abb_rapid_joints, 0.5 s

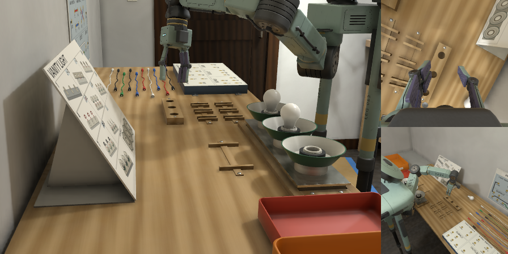R joints -44 117 79 107 75 101 9, 691 -53 985, 14 25 -96, 94 28 20, 60. Torso joints 608. Base. Camera 971 1241 1253, -24 -92 -31, -97 25 1
MoveAbsJ [-44.5,116.7,79.5,106.6,75.0,101.2,8.7], vmax, fine, tool0;
g_MoveTo 60.4;
Set_torso [608.2];
Set_base [0.0,0.0,0.0];

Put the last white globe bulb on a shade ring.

MoveAbsJ [-30.5,117.6,88.3,96.3,79.9,101.2,-35.8], vmax, fine, tool0;
Set_base [-0.1,0.2,0.0];
